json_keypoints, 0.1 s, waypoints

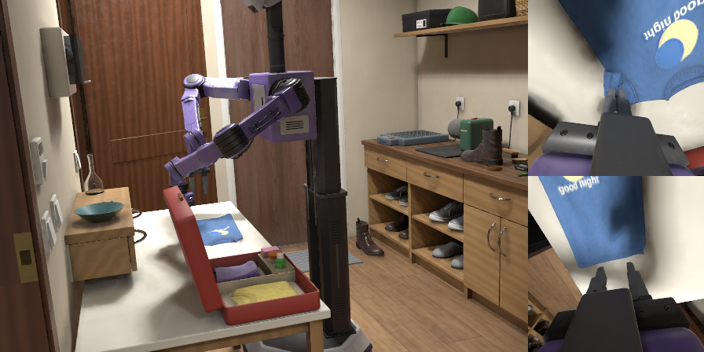R 373 -120 132, 0 1 -100, 100 -6 0, 39. L 467 90 58, 0 0 -100, -73 69 1, 5. Base. Camera 605 2077 619, -22 -96 -20, -97 24 -7
{"right": {"points": [372.7, -120.4, 252.5, 343.6, -118.0, 132.4, 402.2, -121.4, 132.5]}, "left": {"points": [467.1, 89.9, 178.2, 457.3, 99.0, 58.3, 475.8, 81.5, 58.1]}, "base": [0.0, 0.0, 0.000]}

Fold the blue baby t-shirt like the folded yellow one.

{"right": {"points": [372.3, -119.6, 252.9, 344.0, -118.0, 132.6, 402.6, -121.3, 133.1]}, "left": {"points": [498.7, 92.6, 178.2, 488.2, 100.0, 58.3, 507.9, 85.8, 58.1]}, "base": [0.3, 0.0, 0.000]}
